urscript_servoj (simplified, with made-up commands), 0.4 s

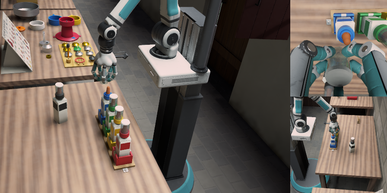R joints -11 2 139 -1 39 -23, 389 66 267, 1 -1 -100, 82 57 0, 34, tips 0 -22 145, 21 -7 145, 15 21 146, -16 22 146, -24 -8 145. Torso joints 771. Base. Camera 737 1358 1093, -34 -75 -56, -94 34 11
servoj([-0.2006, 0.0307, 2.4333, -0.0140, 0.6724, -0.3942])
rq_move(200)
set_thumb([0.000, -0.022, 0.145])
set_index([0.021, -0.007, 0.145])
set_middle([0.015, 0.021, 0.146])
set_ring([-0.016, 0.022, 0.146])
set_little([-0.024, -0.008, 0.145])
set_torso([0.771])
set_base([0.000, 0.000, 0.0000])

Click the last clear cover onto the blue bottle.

servoj([-0.2590, 0.0031, 2.4722, 0.0077, 0.6652, -0.3394])
rq_move(225)
set_thumb([0.000, -0.010, 0.139])
set_index([0.003, -0.001, 0.136])
set_middle([0.002, 0.006, 0.136])
set_ring([-0.003, 0.005, 0.136])
set_little([-0.008, -0.001, 0.137])
